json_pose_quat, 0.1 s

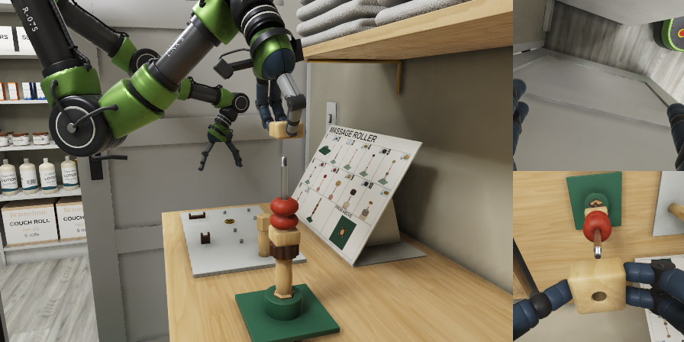R 441 -521 310, 20 -4 -98, 21 98 0, 37, tips 0 -27 129, 12 26 131, -12 27 130. L 637 241 107, 0 0 -100, -100 0 0, 126, tips 0 75 145, 12 -74 147, -12 -74 147. Base. Camera 141 -995 378, 45 87 -22, 89 -46 -1
{"right": {"position": [0.441, -0.521, 0.310], "rotation": [0.101, 0.104, 0.989, -0.011], "gripper": 0.037, "thumb": [0.000, -0.027, 0.129], "index": [0.012, 0.026, 0.131], "middle": [-0.012, 0.027, 0.130]}, "left": {"position": [0.637, 0.241, 0.107], "rotation": [0.001, 0.707, -0.708, -0.001], "gripper": 0.126, "thumb": [0.000, 0.075, 0.145], "index": [0.012, -0.074, 0.147], "middle": [-0.012, -0.074, 0.147]}, "base": [0.000, 0.000, 0.000]}

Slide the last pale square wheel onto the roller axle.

{"right": {"position": [0.439, -0.520, 0.304], "rotation": [0.095, 0.112, 0.989, 0.000], "gripper": 0.023, "thumb": [0.000, -0.023, 0.127], "index": [0.012, 0.022, 0.129], "middle": [-0.012, 0.024, 0.129]}, "left": {"position": [0.636, 0.241, 0.108], "rotation": [0.001, 0.707, -0.708, 0.000]}, "base": [0.000, 0.000, 0.001]}
